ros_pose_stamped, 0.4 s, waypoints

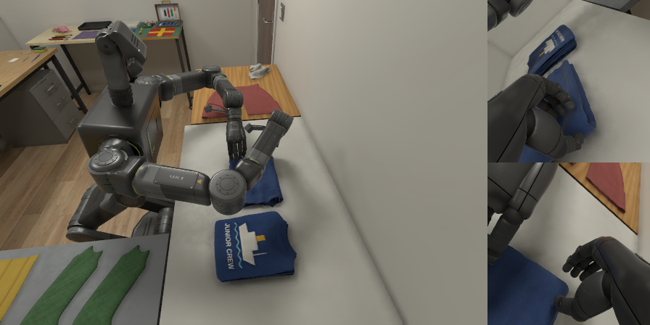R 538 15 60, 0 -13 -99, -1 99 -13, 35, tips 15 22 124, 21 72 126, 4 72 126, -12 73 122, -27 74 110. L 391 13 60, 0 -18 -98, 0 98 -18, 35, tips 14 -22 124, 21 -72 125, 4 -72 126, -12 -72 121, -28 -74 109. Base. Camera 403 -666 709, 3 70 -72, 100 -7 -2
right_pose: {position: {x: 0.5381, y: 0.0151, z: 0.0601}, orientation: {x: 0.003, y: -0.998, z: 0.063, w: 0.000}}
right_gripper: {position: 0.0353}
right_thumb: {thumb_x: 0.0145, thumb_y: 0.0221, thumb_z: 0.1242}
right_index: {index_x: 0.0210, index_y: 0.0724, index_z: 0.1257}
right_middle: {middle_x: 0.0039, middle_y: 0.0725, middle_z: 0.1255}
right_ring: {ring_x: -0.0124, ring_y: 0.0729, ring_z: 0.1218}
right_little: {little_x: -0.0272, little_y: 0.0743, little_z: 0.1096}
left_pose: {position: {x: 0.3912, y: 0.0132, z: 0.0602}, orientation: {x: -0.002, y: 0.996, z: -0.088, w: 0.002}}
left_gripper: {position: 0.0353}
left_thumb: {thumb_x: 0.0145, thumb_y: -0.0217, thumb_z: 0.1242}
left_index: {index_x: 0.0214, index_y: -0.0719, index_z: 0.1255}
left_middle: {middle_x: 0.0037, middle_y: -0.0721, middle_z: 0.1255}
left_ring: {ring_x: -0.0123, ring_y: -0.0725, ring_z: 0.1214}
left_little: {little_x: -0.0277, little_y: -0.0744, little_z: 0.1092}
base: {forward: 0.0000, left: 0.0000, turn_left: 0.000}

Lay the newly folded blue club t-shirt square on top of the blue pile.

right_pose: {position: {x: 0.5376, y: 0.0150, z: 0.0246}, orientation: {x: 0.003, y: -0.998, z: 0.063, w: 0.000}}
right_gripper: {position: 0.0357}
right_thumb: {thumb_x: 0.0147, thumb_y: 0.0225, thumb_z: 0.1242}
right_index: {index_x: 0.0210, index_y: 0.0720, index_z: 0.1257}
right_middle: {middle_x: 0.0040, middle_y: 0.0721, middle_z: 0.1255}
right_ring: {ring_x: -0.0123, ring_y: 0.0726, ring_z: 0.1217}
right_little: {little_x: -0.0270, little_y: 0.0737, little_z: 0.1096}
left_pose: {position: {x: 0.3964, y: 0.0123, z: 0.0251}, orientation: {x: -0.002, y: 0.996, z: -0.089, w: 0.002}}
left_gripper: {position: 0.0352}
left_thumb: {thumb_x: 0.0147, thumb_y: -0.0221, thumb_z: 0.1242}
left_index: {index_x: 0.0214, index_y: -0.0716, index_z: 0.1255}
left_middle: {middle_x: 0.0037, middle_y: -0.0717, middle_z: 0.1255}
left_ring: {ring_x: -0.0122, ring_y: -0.0721, ring_z: 0.1216}
left_little: {little_x: -0.0276, little_y: -0.0738, little_z: 0.1091}
base: {forward: -0.0002, left: 0.0000, turn_left: 0.000}
